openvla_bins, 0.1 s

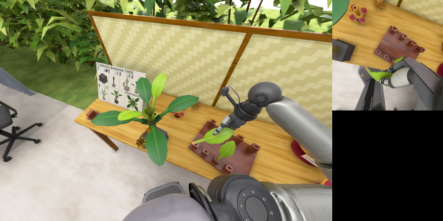R 200 88 440, -65 70 28, 55 18 82, 3, tips 12 29 106, 17 44 106, 4 46 105, -10 46 102. Base. Camera 745, -1 -62 -79

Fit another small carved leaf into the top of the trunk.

126 128 127 128 128 128 0 128 128 128 128 128 128 128 128 128 128 128 128 134 144 120
